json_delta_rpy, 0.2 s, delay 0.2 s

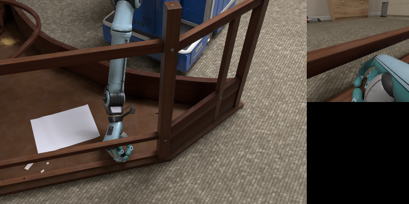R 972 314 43, 2 58 -82, 100 -3 0, 0, tips 21 44 128, 27 65 130, 8 52 84, -12 48 75, -25 47 67. Camera 1666 824 1287, -60 -34 -72, -51 86 2

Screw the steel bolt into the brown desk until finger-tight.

{"arm": {"position": {"x": -0.2, "y": 0.5, "z": -0.2}, "rotation": {"roll": 0.1, "pitch": 0.1, "yaw": -8.6}, "thumb": {"thumb_x": 0.5, "thumb_y": 1.0, "thumb_z": 0.4}, "middle": {"middle_x": -0.1, "middle_y": 0.1, "middle_z": -3.8}, "ring": {"ring_x": 0.1, "ring_y": 1.0, "ring_z": -2.0}, "little": {"little_x": -0.5, "little_y": 0.0, "little_z": -2.8}}}
